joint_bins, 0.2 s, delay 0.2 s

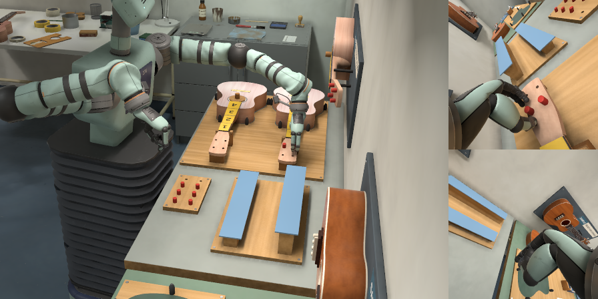R joints 108 125 -78 125 118 -88 67, 381 -434 287, 0 1 -100, 97 -25 0, 0, tips 17 37 67, 15 39 104, 5 37 62. L joints 91 36 -80 52 133 -71 -27, 638 94 73, -1 14 -99, -29 95 14, 30, tips 13 -18 104, 20 -61 106, 6 -61 106. Torso joints 235. Base. Camera 893 -1485 934, -27 83 -49, 95 32 2

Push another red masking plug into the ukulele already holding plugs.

128 128 128 128 128 128 128 0 128 128 128 128 128 128 128 128 128 134 131 128 135 128 125 137 98 128 128 128 128 128 128 128 128 128 128 128 128 128
